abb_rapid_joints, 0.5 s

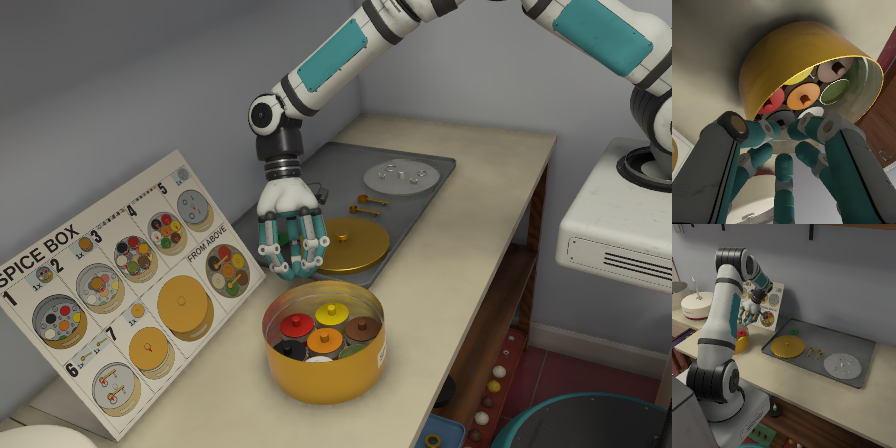R joints -26 44 84 35 65 -120, 527 375 137, -35 41 -84, -51 67 54, 23, tips 0 -19 146, 18 -6 146, 11 15 146, -11 16 147, -18 -6 147. Torso joints 658. Base. Camera 1 960 708, 51 -68 -53, -83 -55 -9
MoveAbsJ [-26.1,44.3,84.0,34.9,65.2,-120.4], vmax, fine, tool0;
g_MoveTo 22.5;
Set_thumb [0.0,-19.2,146.1];
Set_index [18.3,-5.9,146.1];
Set_middle [11.2,15.4,146.1];
Set_ring [-11.5,15.8,146.6];
Set_little [-18.4,-5.9,146.6];
Set_torso [658.2];
Set_base [0.0,0.0,0.0];

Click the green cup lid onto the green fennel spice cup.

MoveAbsJ [-16.9,49.4,74.6,30.7,66.1,-115.8], vmax, fine, tool0;
g_MoveTo 22.9;
Set_thumb [0.0,-19.3,146.1];
Set_index [18.6,-5.2,146.1];
Set_middle [11.5,15.6,146.3];
Set_ring [-11.4,15.3,146.7];
Set_little [-19.0,-6.2,146.8];
Set_base [-0.1,0.1,0.0];
